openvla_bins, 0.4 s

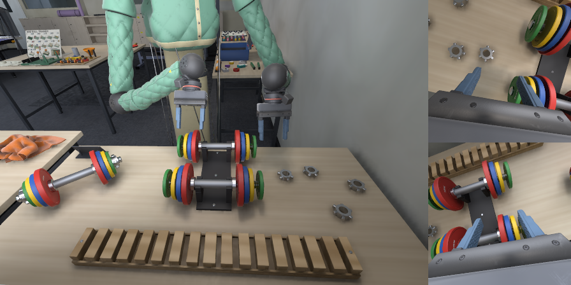R -86 -60 708, -4 100 5, -99 -5 13, 72. L 215 -22 721, 4 98 22, -100 4 1, 74. Base. Camera 1365, -3 -80 -59

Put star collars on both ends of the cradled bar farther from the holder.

197 145 116 94 140 138 171 196 161 118 110 117 118 172 128 128 128
